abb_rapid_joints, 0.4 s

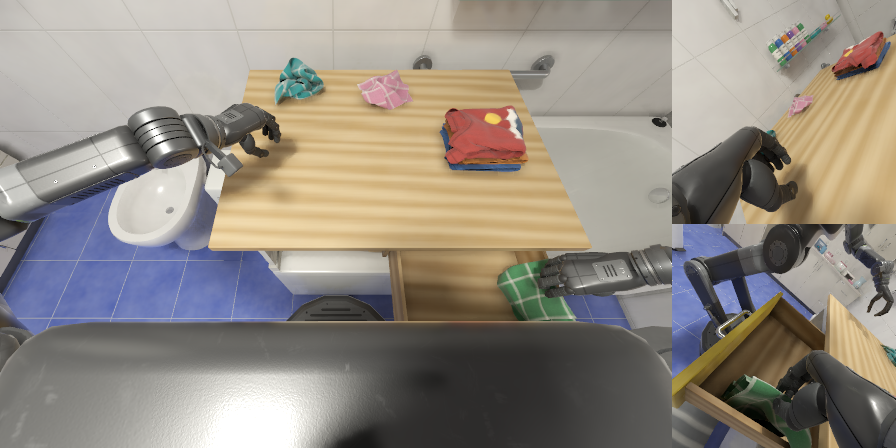R joints -45 52 45 108 99 -96 -99, 172 -462 815, 1 -2 -100, -1 100 -2, 0, tips 16 37 123, 21 52 125, 4 52 125, -13 47 122, -27 49 110. L joints 62 62 -72 122 41 -39 39, 479 150 923, 28 -19 -94, -77 53 -34, 24, tips 15 -27 125, 21 -66 126, 4 -66 125, -12 -67 121, -28 -69 109. Torso joints 284. Base. Head 0 62. Camera 76 -1 1353, 43 0 -90, 0 -100 0
T_ROB_R: MoveAbsJ [-44.8,51.9,45.3,107.8,99.1,-95.5,-99.0], vmax, fine, tool0;
T_ROB_R: g_MoveTo 0.2;
T_ROB_R: Set_thumb [15.8,36.6,123.3];
T_ROB_R: Set_index [21.3,51.5,124.8];
T_ROB_R: Set_middle [3.7,52.1,124.9];
T_ROB_R: Set_ring [-12.6,47.3,122.1];
T_ROB_R: Set_little [-27.1,49.3,109.6];
T_ROB_L: MoveAbsJ [62.1,61.7,-72.3,121.5,41.3,-38.9,38.9], vmax, fine, tool0;
T_ROB_L: g_MoveTo 24.1;
T_ROB_L: Set_thumb [14.9,-27.1,124.5];
T_ROB_L: Set_index [21.0,-66.4,125.6];
T_ROB_L: Set_middle [4.1,-66.0,125.3];
T_ROB_L: Set_ring [-12.3,-66.5,121.1];
T_ROB_L: Set_little [-28.0,-69.3,109.4];
Set_torso [284.2];
Set_base [0.0,0.0,0.0];
Set_head [-0.1,62.0];

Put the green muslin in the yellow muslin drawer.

T_ROB_R: MoveAbsJ [-45.0,50.2,40.5,115.0,92.8,-90.3,-93.7], vmax, fine, tool0;
T_ROB_R: g_MoveTo 0.0;
T_ROB_R: Set_thumb [15.7,45.1,120.4];
T_ROB_R: Set_index [20.8,46.5,122.8];
T_ROB_R: Set_middle [4.0,50.7,124.0];
T_ROB_R: Set_ring [-12.5,46.9,121.9];
T_ROB_R: Set_little [-27.1,49.2,109.6];
T_ROB_L: g_MoveTo 24.2;
T_ROB_L: Set_thumb [14.7,-26.8,125.0];
T_ROB_L: Set_index [21.1,-66.7,125.7];
T_ROB_L: Set_middle [4.1,-65.9,125.3];
T_ROB_L: Set_little [-27.9,-69.4,109.4];
